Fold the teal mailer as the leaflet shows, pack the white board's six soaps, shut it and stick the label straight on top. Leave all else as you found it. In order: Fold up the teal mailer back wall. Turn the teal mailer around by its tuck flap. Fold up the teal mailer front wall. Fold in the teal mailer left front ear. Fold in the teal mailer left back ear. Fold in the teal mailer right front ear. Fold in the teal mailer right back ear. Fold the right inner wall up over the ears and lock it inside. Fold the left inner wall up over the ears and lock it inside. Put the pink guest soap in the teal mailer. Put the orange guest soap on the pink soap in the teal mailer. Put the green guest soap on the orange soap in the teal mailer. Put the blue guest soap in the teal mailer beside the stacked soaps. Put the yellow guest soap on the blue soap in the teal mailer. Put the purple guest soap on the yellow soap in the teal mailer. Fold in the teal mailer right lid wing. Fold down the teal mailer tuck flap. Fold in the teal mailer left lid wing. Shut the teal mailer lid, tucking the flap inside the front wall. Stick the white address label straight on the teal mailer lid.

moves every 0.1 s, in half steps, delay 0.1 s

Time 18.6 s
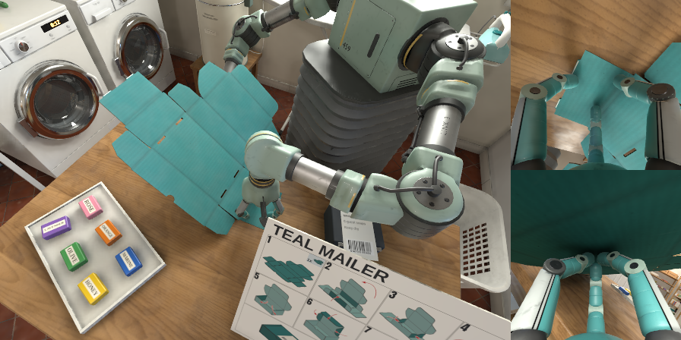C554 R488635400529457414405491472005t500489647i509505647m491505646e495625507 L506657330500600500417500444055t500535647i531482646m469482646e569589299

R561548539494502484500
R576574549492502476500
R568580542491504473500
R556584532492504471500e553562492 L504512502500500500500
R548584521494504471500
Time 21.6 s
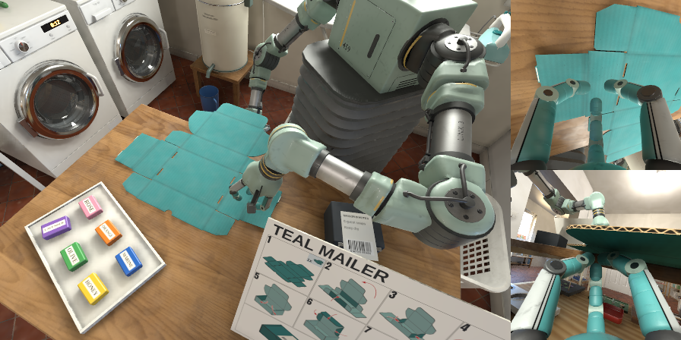C554 R506667410508443418405521476005t500489647i510506646m491505646e516648503 L496648335463592509407464490027t500524646i518490645m482490645e580591295

L447502530500560549500m497499501
L446504529500558549500
L444504528501558547500
L447508527500554545500
L462520519499540535500
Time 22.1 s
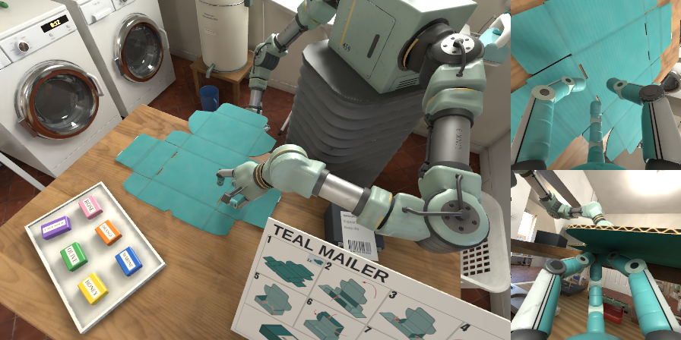C554 R506667410508443418405521476005t500489647i510506646m491505646e516648503 L483649342442575533431434528034t500525647i522488647m478488646e582600296

L479534512498524521500
L492544507e495526511
L498544504e493520510
L501530503
R502498501
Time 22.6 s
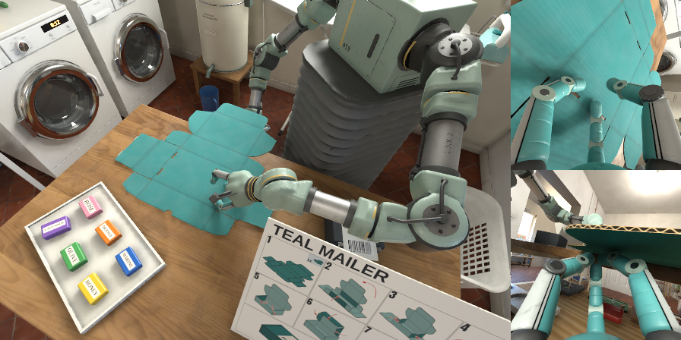C554 R506667410508443418405521476005t500489647i510506646m491505646e516648503 L479656345438567541445426538032t500525647i521490646m478490646e581604298

Li501495501m500495501
L501512503501500498500i502494501m499494502
Li502493501
Li502492502m499493502
R497498501 Li502491502m499492502
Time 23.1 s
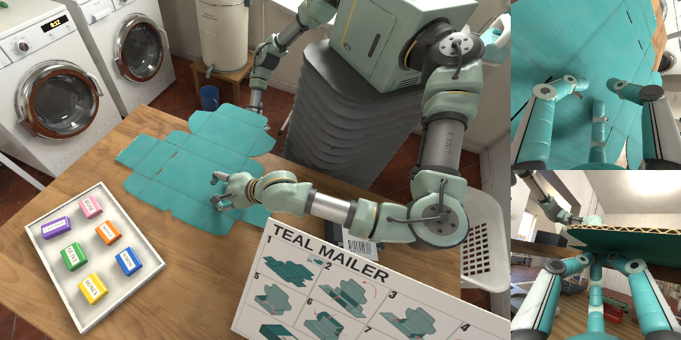C554 R507667410508443418405521476005t500489647i510506646m491505646e516648503 L479657344438567541445425537031t500525647i521492645m478493645e581605298

R488498503 Li503490503m498491503
R477496506 Li503489503m498490503
R478492505 Li503489503m498489503
R488484503 Li503488503m499488503
R496470498502500505500 L503514504i503488503m499488503
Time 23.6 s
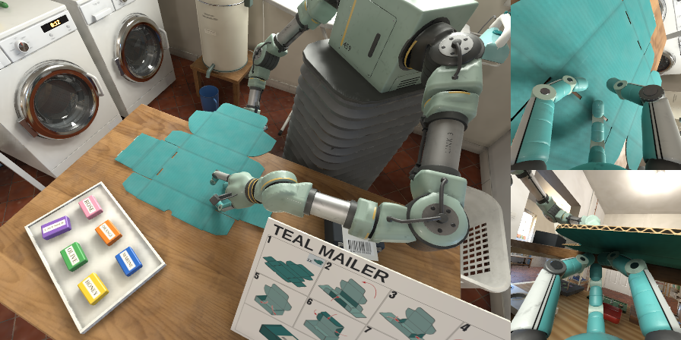C554 R504667411508443418405521476005t500489647i510506646m491505646e515648502 L479656344438566542445425538032t500525647i521491646m478491646e581605298

R495452496503498512500 Li504488503m499487502
R492434489504498520500 Li504488503
R488424483504496524500 Li504487503m498487502
R485414472507496528500 Lm498487502
R480406464507494530500 Lm498487502
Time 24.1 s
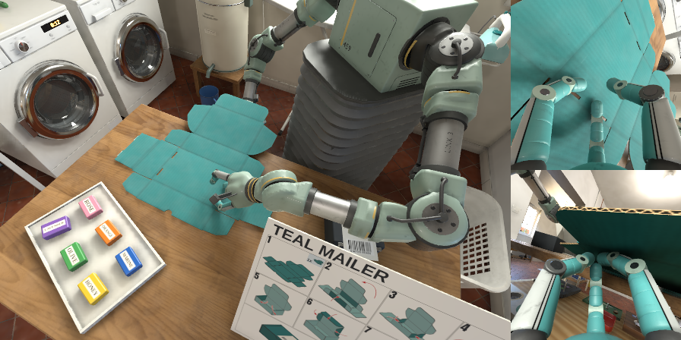C554 R502655409516446417404510475005t500489647i509505646m491505646e507639509 L478656345438566542445425537033t500525647i521489646m478489646e581604298

R473402447509494531500 Li505487503m498486502
R468406433509496531500
R460414418512498530500
R455426409514498531500i500501501 Lm498486502
R453438401517500533500i501502502 Li506487502
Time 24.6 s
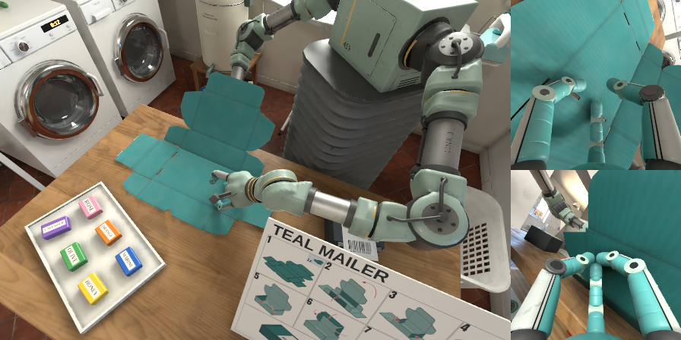C554 R495635396530458414405490472004t500489647i509504646m491505646e494625504 L478656345437566541446425537033t500525647i521488646m478488646e581604298

R452454398521502535500i501503502
R453470401524506534500 Lm498486502
R456486407525508535500i500503501 Li506487503
R462498414525508535500i500502500m498502501 Lm497486502
R464506423528510534500i500500499m497503502
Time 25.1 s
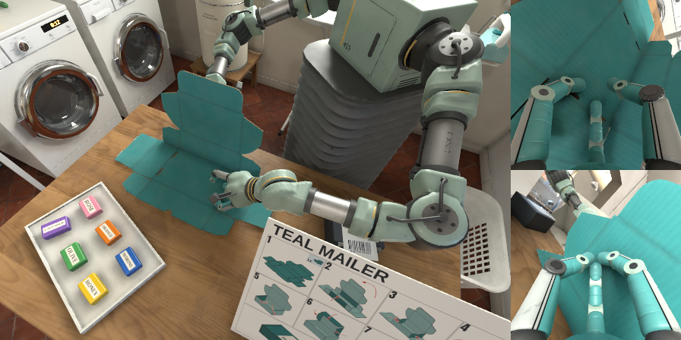C554 R485628374536482408409470471004t500489647i510506648m493503645e484612489 L478656345438566542446425537034t500525647i521487646m479488646e581604298

R469512431529510532500i500499499m496503502 Li506487503m497485502
R473516442528510529500 L507516499
R478518454524510528500m496504503 L517502493i507487503
R483518463520508523500m496504503 L530490484499498497500
R485518466519504520500m496503502 L563486466502490501500
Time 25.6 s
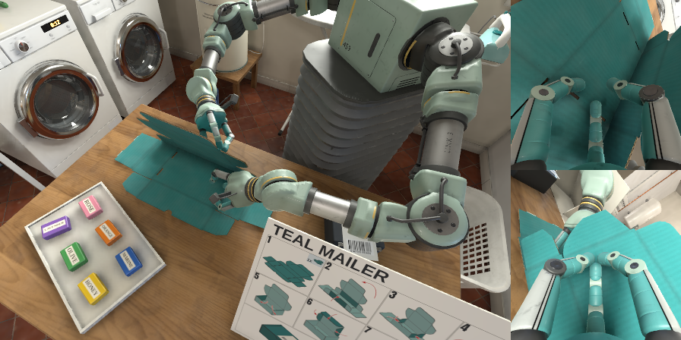C554 R478632361531506405415457469005t500489647i510506647m492505646e480603480 L479655345438566542446425537035t500525647i522487647m479487646e581604298

R488520465520502519500 L591488455504482506500i505491502
R487522463519500520500m496502501 L600496455505478507500i501496501m498491501
R489526463519498520500 L585502463505480507500i499498500m499495501
R487530467519498520500m496501501 L552512481i497500499m499497500
R485532471518498518500 L524522492502494501500i496502499m500499500
